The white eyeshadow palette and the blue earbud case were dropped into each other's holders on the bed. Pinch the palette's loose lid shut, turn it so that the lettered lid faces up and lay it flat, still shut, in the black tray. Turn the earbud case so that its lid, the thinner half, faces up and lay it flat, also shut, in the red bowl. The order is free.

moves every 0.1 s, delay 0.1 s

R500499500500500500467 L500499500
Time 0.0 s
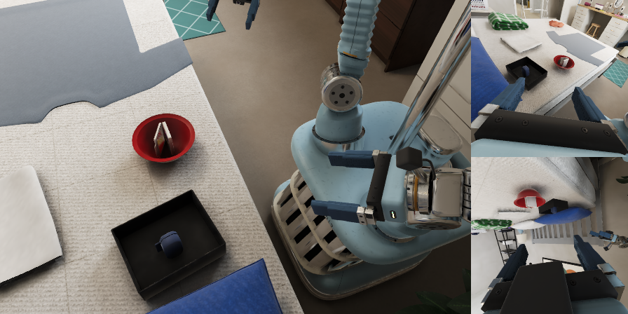C554 R495636458472537412596505472094e582600475 L536629332418543537541499591094e662617323

R496502496502499500500
R489506490504497500500
R479512481507495499500
R470518474510493498500 L501499500
R463523468512492498500
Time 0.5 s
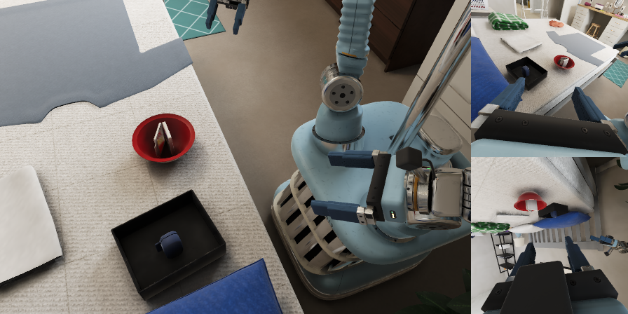C554 R489640453476543413597506477061e578600475 L536629332418543537541499591094e662617323

R459526465513490498500
R457526464514490498500
R457526464514490498500
R457526463514489498500
R457526463514489498500
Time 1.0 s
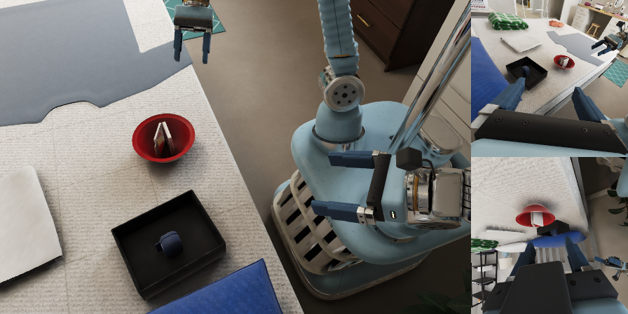C554 R469653436493563422600505495061e554603475 L536629332418543537541499591094e662617323

R460527464513490498500
R466527466511491498500
R475528468508493498500
R484527471505496499500
R493523477
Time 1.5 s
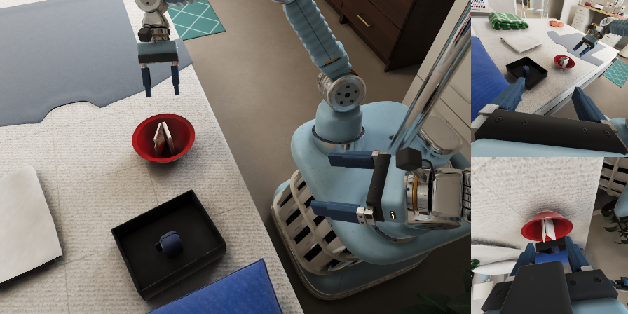C554 R452667419508576435599500512061e528612466 L536629332418543537541499591094e662617323

R499517484
R501509491
R501503496
hold
hold
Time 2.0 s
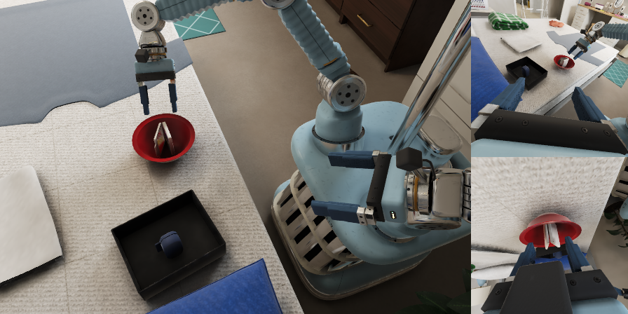C554 R451674413508576436599500512061e524614463 L536629332418543537541499591094e662617323

hold
R500499500
hold
R500498500
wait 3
R501501498501499500492
R502505494
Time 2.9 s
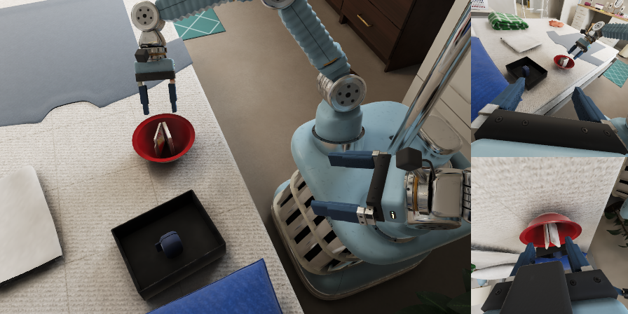C554 R451673413508576436599500512061e524614463 L536629332418543537541499591094e662617323

R502510490500499500500
R503513487
R503516485
R503519482
R503519483
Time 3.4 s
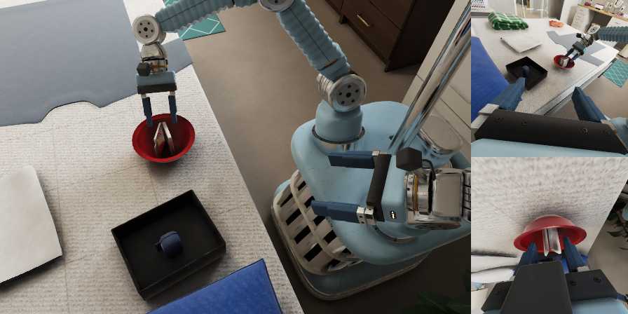C554 R452680407509577436599500513053e523615461 L536629332418543537541499591094e662617323

R503517484
R503512489
R502508493
R501503497
hold
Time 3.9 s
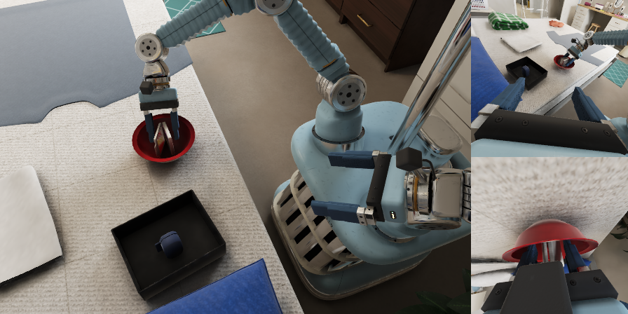C554 R453687401509577436599500513053e521616459 L536629332418543537541499591094e662617323

hold
R500498500500500500460
R500498500500500500460
R501498500500500500460
R501499501500500500464
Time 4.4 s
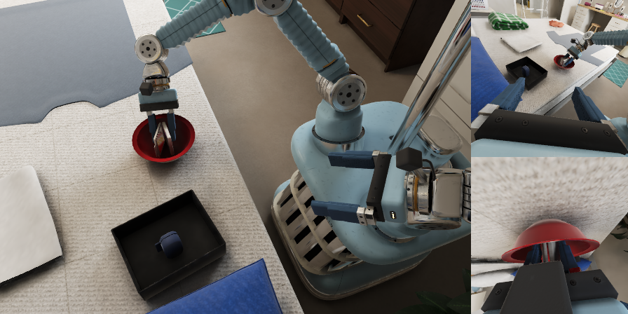C554 R453687401509577436599500513029e520616459 L536629332418543537541499591094e662617323

hold
hold
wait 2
R500493500 L495500500502501498500
R500485500 L488502500504502496500
R500474500 L478504499506504494500
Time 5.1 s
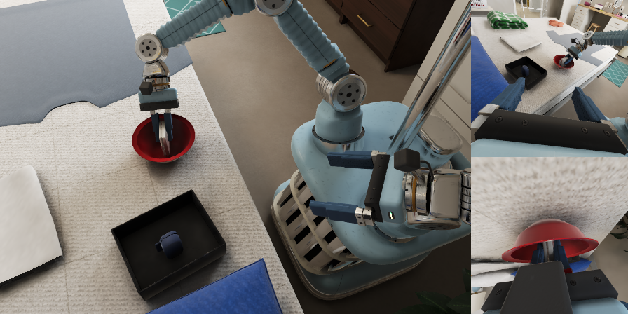C554 R453686401509577436599500513019e521616459 L534630332419544538541497591094e661617323

R501466499500499501500 L473505499508505492500
R504462495499496502500 L468507498509505490500
R507462489497493505500 L467508498509505489500
R511468479495487509500 L465508498509505488500
R515474470493482512500 L465508498510505488500
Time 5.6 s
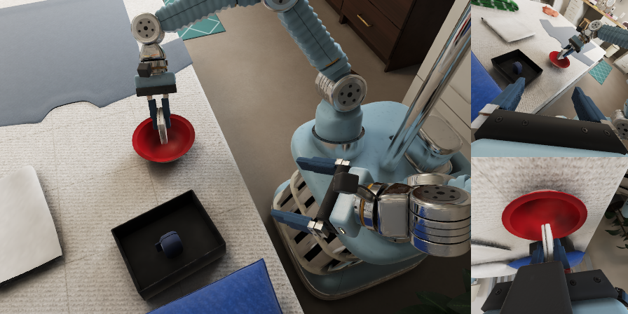C554 R454671398509576435598505519019e524613459 L520634331430550551547478586094e642608318

R519482463492478515500 L465508498510505488500
R522486459490476518500 L465508498509505488500
R524489457489475519500 L465508498508505488500
R523489457489476519500 L467508498508505488500
R523489457488476520500 L468509500507505488500
